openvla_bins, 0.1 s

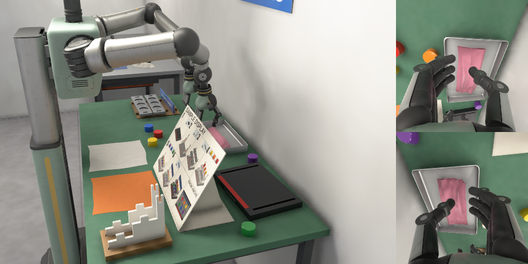R 48 -32 1630, 12 88 46, -95 24 -20, 27, tips 0 -23 145, 23 21 147, 0 21 147, -23 21 147. L -10 -118 1802, 13 88 46, 95 -25 21, 26, tips 0 23 145, 23 -21 147, 0 -21 147, -23 -21 147. Base. Camera 1617, 1 -90 -43

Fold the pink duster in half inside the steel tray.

131 130 131 128 128 128 54 128 128 128 128 128 128 128 128 128 128 128 128 131 131 130 128 128 128 52 128 128 128 128 128 128 128 128 128 128 128 128 128 128 128
